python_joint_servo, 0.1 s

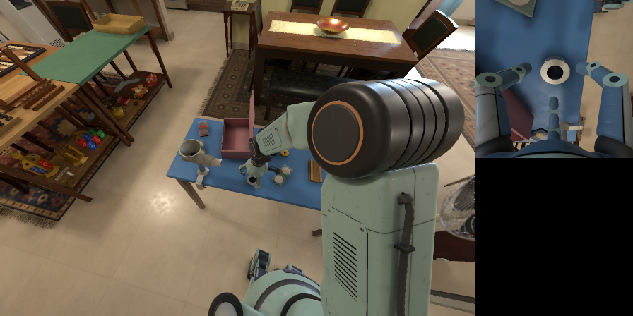R joints -38 36 111 -9 26 -110, 349 296 833, 1 3 -100, -91 41 0, 78, tips 0 -47 146, 41 23 147, -40 23 147. Torso joints 275. Base. Camera 35 238 1509, 47 22 -85, 41 -91 0
arm.servo_j([-0.659, 0.621, 1.931, -0.156, 0.459, -1.922])
arm.gripper.move(0.078)
arm.move_thumb(0.000, -0.047, 0.146)
arm.move_index(0.041, 0.023, 0.147)
arm.move_middle(-0.040, 0.023, 0.147)
torso.move(0.275)
base.move(0.000, 0.000, 0.000)

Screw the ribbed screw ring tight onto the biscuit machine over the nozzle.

arm.servo_j([-0.662, 0.653, 1.905, -0.178, 0.477, -1.969])
arm.move_index(0.041, 0.024, 0.146)
